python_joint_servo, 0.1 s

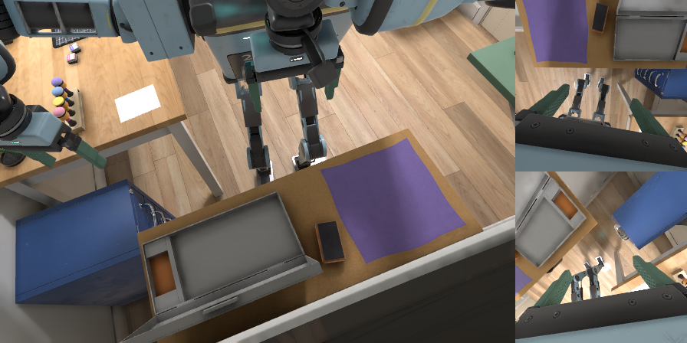R joints 42 104 8 115 115 -97 43, 371 -445 254, 4 10 -99, -27 -96 -10, 110. L joints 150 11 -82 100 -58 98 -87, 365 -18 317, 0 0 -100, 0 -100 0, 110. Torso joints 368. Base. Camera 684 -78 717, -43 -4 -90, 14 98 -11
right.servo_j([0.726, 1.810, 0.147, 2.005, 2.007, -1.699, 0.751])
right.gripper.move(0.110)
left.servo_j([2.615, 0.188, -1.424, 1.739, -1.019, 1.704, -1.512])
left.gripper.move(0.110)
torso.move(0.368)
base.move(0.000, 0.000, 0.000)

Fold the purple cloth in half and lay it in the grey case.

right.servo_j([0.848, 1.723, 0.031, 2.042, 1.965, -1.701, 0.856])
left.servo_j([2.617, 0.188, -1.422, 1.737, -1.018, 1.707, -1.513])
torso.move(0.366)
